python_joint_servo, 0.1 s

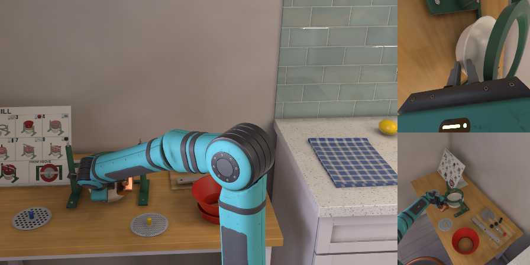R joints -40 -2 120 -49 43 172, 613 320 67, 66 -11 -74, 73 -13 67, 15. Camera -682 284 902, 88 -20 -44, -23 -97 0
arm.servo_j([-0.705, -0.034, 2.100, -0.852, 0.749, 2.997])
arm.gripper.move(0.015)

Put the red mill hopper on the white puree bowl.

arm.servo_j([-0.711, -0.042, 2.099, -0.846, 0.759, 2.993])
